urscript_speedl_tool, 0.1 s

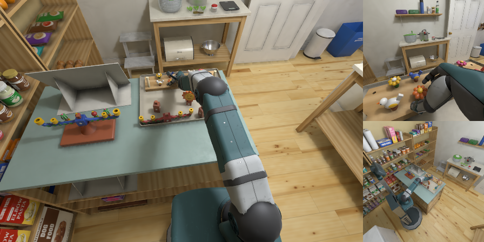R -63 713 819, -62 71 34, 48 0 88, 35, tips 15 12 125, 15 81 126, 6 43 74. Base. Head 0 54. Camera 768, 0 81 58, 100 0 0

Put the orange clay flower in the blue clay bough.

speedl(in_tool([0.000, 0.000, 0.000, 0.00, 0.00, 0.00]), a=5)
rq_move(181)
set_thumb([0.000, 0.000, 0.000])
set_index([0.000, 0.000, 0.000])
set_middle([0.000, 0.000, 0.000])
set_base([0.000, 0.000, 0.00])
set_head([0.00, 0.00])
